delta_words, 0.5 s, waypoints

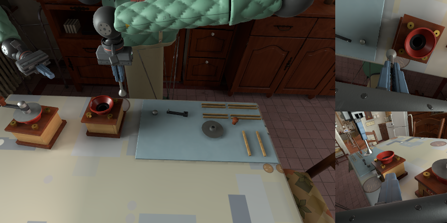R -458 531 650, 82 22 -53, -54 0 -84, 0. L -163 486 589, 0 100 0, -100 0 2, 6. Base. Camera 716, 2 75 66, 100 -3 0

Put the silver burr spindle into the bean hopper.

R right 0 tipaway 0 open 1 L left 65 up 15 near 35 tipaway 0 close 6 B500500500
